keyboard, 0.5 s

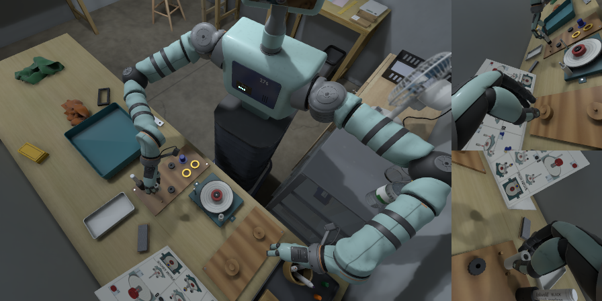R -222 742 242, -1 100 0, -21 0 -98, 12, tips 13 26 104, 17 50 105, 3 50 105. L 181 653 22, -18 98 2, 98 18 -8, 9, tips 13 -28 105, 18 -50 106, 3 -50 105. Base. Camera 850, 4 88 47, 100 -5 0

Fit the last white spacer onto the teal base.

R> d77 r33 s1 q19 x12
